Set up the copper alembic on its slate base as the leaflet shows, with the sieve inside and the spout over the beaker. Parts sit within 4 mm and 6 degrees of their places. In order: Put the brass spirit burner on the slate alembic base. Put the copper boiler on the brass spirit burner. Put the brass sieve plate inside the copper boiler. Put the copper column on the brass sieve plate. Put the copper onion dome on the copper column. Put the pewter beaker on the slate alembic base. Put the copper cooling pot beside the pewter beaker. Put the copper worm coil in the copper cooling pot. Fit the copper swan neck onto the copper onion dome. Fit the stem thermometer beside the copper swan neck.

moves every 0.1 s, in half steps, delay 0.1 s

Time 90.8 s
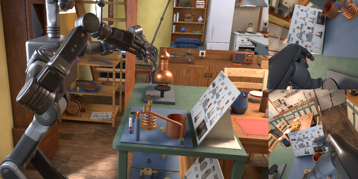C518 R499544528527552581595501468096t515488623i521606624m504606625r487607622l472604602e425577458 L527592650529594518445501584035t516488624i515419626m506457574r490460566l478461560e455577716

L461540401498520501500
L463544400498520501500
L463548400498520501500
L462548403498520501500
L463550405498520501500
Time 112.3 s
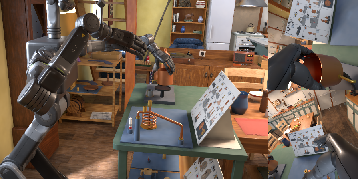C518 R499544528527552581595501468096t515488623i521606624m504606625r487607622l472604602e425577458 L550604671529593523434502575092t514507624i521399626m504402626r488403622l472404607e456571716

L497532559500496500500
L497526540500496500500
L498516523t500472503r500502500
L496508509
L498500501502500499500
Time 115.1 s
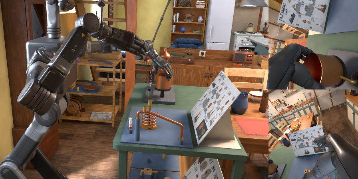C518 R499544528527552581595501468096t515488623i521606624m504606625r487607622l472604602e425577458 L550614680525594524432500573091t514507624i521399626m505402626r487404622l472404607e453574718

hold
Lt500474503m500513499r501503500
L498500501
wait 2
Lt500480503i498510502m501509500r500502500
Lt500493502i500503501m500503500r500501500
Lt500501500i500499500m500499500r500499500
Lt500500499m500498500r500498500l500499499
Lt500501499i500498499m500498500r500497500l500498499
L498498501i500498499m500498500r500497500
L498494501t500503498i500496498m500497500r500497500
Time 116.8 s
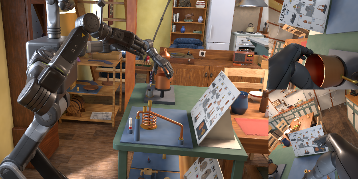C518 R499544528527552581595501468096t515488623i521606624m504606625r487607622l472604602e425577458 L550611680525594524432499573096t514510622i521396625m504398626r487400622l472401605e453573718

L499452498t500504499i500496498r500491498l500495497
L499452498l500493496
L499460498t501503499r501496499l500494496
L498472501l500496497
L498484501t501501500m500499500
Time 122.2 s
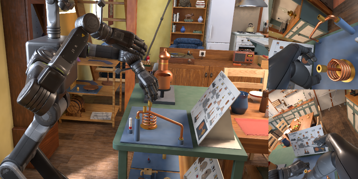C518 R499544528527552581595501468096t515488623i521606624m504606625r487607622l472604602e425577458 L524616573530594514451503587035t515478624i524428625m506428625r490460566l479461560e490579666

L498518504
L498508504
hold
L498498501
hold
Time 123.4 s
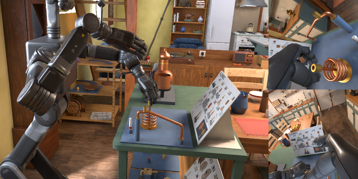C518 R499544528527552581595501468096t515488623i521606624m504606625r487607622l472604602e425577458 L524619573530594514451503587022t515472624i524435625m506435626r490460566l479461560e490581666

Lt500496500i500505500m500506500
Li500505500m500506500
Lt500501500i500500499m500503500
Lt500494498i499503498m500503498r500500499
Lt501487496i499506498m500505497r500500497l501500497
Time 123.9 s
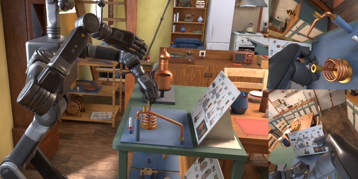C518 R499544528527552581595501468096t515488623i521606624m504606625r487607622l472604602e425577458 L524619573530594514451503587016t515471624i524439625m506441626r490460566l479461560e490581666

Lt501484495i499507498m500506496
L499490506t501489497i499506499m500505498r500500497
L499476510r500500497l501500497
L503458519t501489497
L505444530t501488497i499507498m499506497r500500497
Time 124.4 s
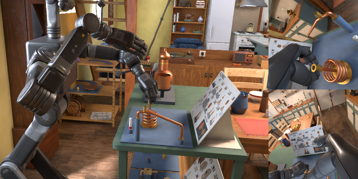C518 R499544528527552581595501468096t515488623i521606624m504606625r487607622l472604602e425577458 L524616574530595514451503587014t515469624i524439626m507441625r490460561l479461555e490579667

L508430547t501487496r500500497l500500498e495456537
L512420564t501485495i499508497m499507496l500500498
L517416579t501484495i499509497r500499498l500499498
L519424590500502500500m500507497r500499498
L522432598i498509497l500499499
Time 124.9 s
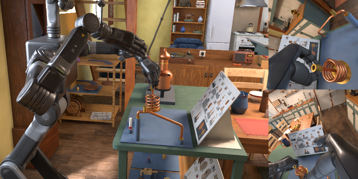C518 R499544528527552581595501468096t515488623i521606624m504606625r487607622l472604602e424577458 L528598590530594513451503587013t516468624i524439625m506442625r490460558l479460552e486569681

L525438603r500499499l500499499
L524444605
L524448605e460478563
L524450608r499499499l500499499
L525452610
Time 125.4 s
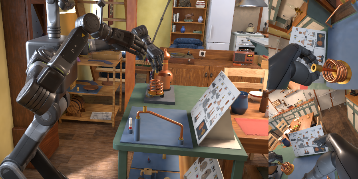C518 R499544528527552581595501468096t515488623i521606624m504606625r487607622l472604602e424577458 L535584616530594513452503587013t516468624i524439625m506442625r490459557l478459551e476564697

L526456612
L525458610r500498499
L526460612
L525464614503502501500
L525468614e471490525
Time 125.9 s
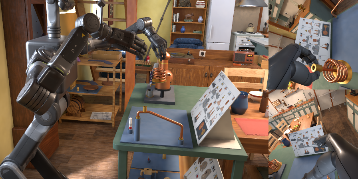C518 R499544528527552581595501468096t515488623i521606624m504606625r487607622l472604602e424577458 L542575644530595513452503588013t516468624i524439625m506442625r490457556l478458551e467563707

L526472612e473490522
L526480612e480496517
L524494608e482500513
L523502599e486502511
L519510585e489502509
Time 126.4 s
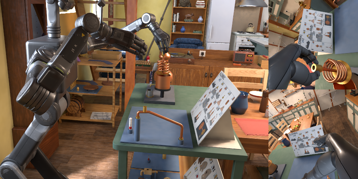C518 R499544528527552581595501468096t515488623i521606624m504606625r487607622l472604602e424577458 L549572672530595513453503588013t516468624i524439625m506442625r490457555l478458551e462562712

L514512562500500500500
L509514544
L504510526
hold
L498498501
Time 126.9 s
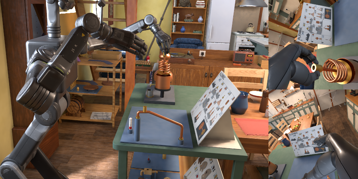C518 R499544528527552581595501468096t515488623i521606624m504606625r487607622l472604602e424577458 L551575682530595513453503588013t516468624i524439625m506442625r490457555l478458551e461563713

hold
hold
hold
hold
L496496498
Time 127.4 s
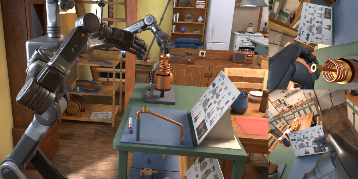C518 R499544528527552581595501468096t515488623i521606624m504606625r487607622l472604602e424577458 L551575682530595513453503588013t516468624i524439625m506442625r490457555l478458551e461563713

hold
hold
hold
L497500495
L496504490
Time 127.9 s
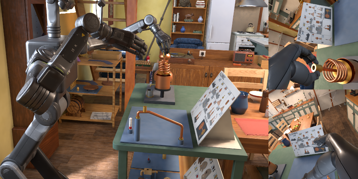C518 R499544528527552581595501468096t515488623i521606624m504606625r487607622l472604602e424577458 L551575682530595513453503588013t516468624i524439625m506442625r490457555l478458551e461563713

L495504492
L497504495498500501500
L496506498
L497508499
L497514499
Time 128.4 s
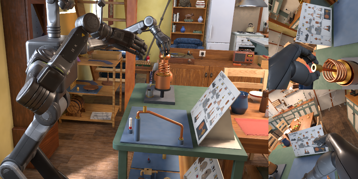C518 R499544528527552581595501468096t515488623i521606624m504606625r487607622l472604602e424577458 L551578681529595513452503588013t516468624i524439625m506442625r490457555l478458551e460564713

L497522499
L497528499
L497526499
L499526498
L497526499
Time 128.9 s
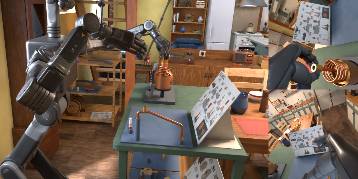C518 R499544528527552581595501468096t515488623i521606624m504606625r487607622l472604602e424577458 L551585680529595512453503588013t516468624i524439625m506442625r490457555l478458551e459567714

L497526499
L497526499
L497526499m500506498
L497526499
L497526499
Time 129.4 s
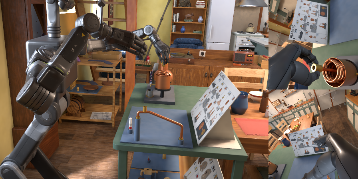C518 R499544528527552581595501468096t515488623i521606624m504606625r487607622l472604602e424577458 L550592681529595513453503588013t516468624i524439625m506442625r490457555l478458551e457570715

L499528498
L498526501
L498524501
L497514499
hold
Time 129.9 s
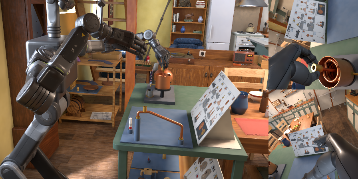C518 R499544528527552581595501468096t515488623i521606624m504606625r487607622l472604602e424577458 L551599681529595512453503588013t515468624i524439625m506442626r490457555l478458551e456573716

hold
hold
Ri501500500r500492501l500499501
Ri502500500m501500500r500462496l502480507
Rm502500500r502437471l505448498
Ri502500500m502500500r502446450l507437471
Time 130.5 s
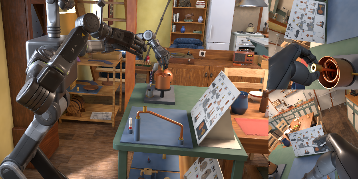C518 R499544528527552581595501468096t515488623i523605624m505606625r487567616l474581609e424577458 L550599680529595512453503588013t515468624i524439625m506442626r490457555l478458551e456573716

Rr502473451l505458452
Rr501495472
Rl500500482
hold
R507504500498494497500t500505501i500491501m500494500r500500499l501500498 L500500500t501492498i499505499m500503499
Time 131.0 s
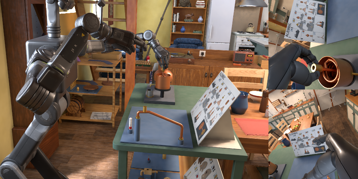C518 R499544528527552581595501468096t515488623i524605624m506606625r490540567l478538561e424577458 L550599680529595512453503588013t515468624i524439625m506442626r490457555l478458551e456573716

R520512502494484494500t500511501i500486501m500489500r500500499 Lt501500500i500501500m500501500
R533524503489474490500t500511501i500486500m500488500 L500498500t500501500i500499500m500499500
R542534502486468490500t500513500i500489500m500488500 Lt500501500i500498500m500498500
R543540501485466488500t500513500i500488500m500488500 L500496500t500501500i500497500m500497500
R542542502484466486500t500513500i500487500m500488500 L499494498t500502500i500497500m500497500
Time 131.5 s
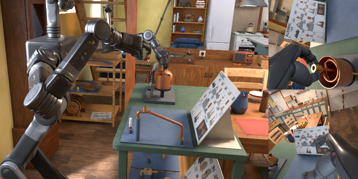C518 R506551529513558581599492489068t515505624i524586625m506589625r490540566l479539560e431583461 L551599681529595513453503588018t515471624i524437626m507440626r490457555l478458551e456573716

R540542503484466486500t500513500i500488500m500488500 L497476499t500509500i500492500m500489500r500502504l500501503e503484501
R538542504483464487500t500511500i500488500m500488500 L496450500t500511500i500492500m500489500
R535542504483464487500t500510500i500489500m500488500 L477432512t500510500i500493500r500502507l501502506
R535544504484464486500t500509500i500495500m500489500 L448430526t500503500r500500504l500501503
R534544505484466486500t500508500i500497500m500495500 L420440541t500497500r500500504
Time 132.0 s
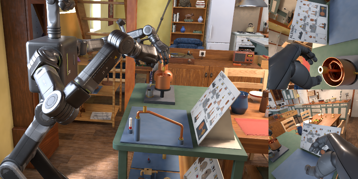C518 R516563529496568573596482522033t515521624i524568625m506571625r490540566l479539560e443590468 L547588683529595513453503588040t515483624i524428626m507428626r490459562l478460556e454568718

R530544507484466486500t500503500i500499500m500496500 L405450548r500500502l500500502
R529544505484466486500t500503500 L401462549r500500502
R531546504484464486500t500507499i499495499m500495499r500500499l500500499 L399472550r500500502
R533548503484464486500t500502500i500499500m500499500r500501500 L410484545l501500502
R531548504484466486500 L426498537r500501501
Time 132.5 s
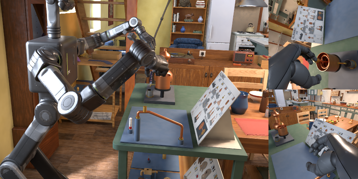C518 R524575530483578560582477553020t515529624i523564625m506565625r490540566l479539559e454592476 L523579695530595513452503588036t515479624i524428626m507428626r490459565l478460558e432566727

R528550503483466487500 L450504522r500501501
R527550504483466487500i500501500 L475504509l500501501
R525550503484464486500
R524552504484464486500
R521552503484464486500
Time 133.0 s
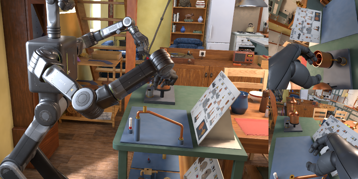C518 R531589531477588542559478578024t515527624i524566625m506566625r490541566l479539559e464591485 L517580698529595512453503588036t515479624i524428626m507428626r490460566l479461560e425565729

R518552503484466486500 L499496498
R514552503484466486500
R511554502483464487500
R509554504484464486500
R507552503484466486500
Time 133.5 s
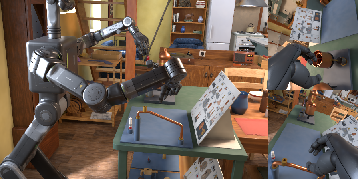C518 R535603531477595522529485594024t515527624i524566625m506566625r490541566l479539559e471588493 L517580698529595512453503588036t515479624i524428626m507428626r490460566l479461560e426565728

R503546501485472488500
R500534500490478492500
R499520498494486494500
hold
hold
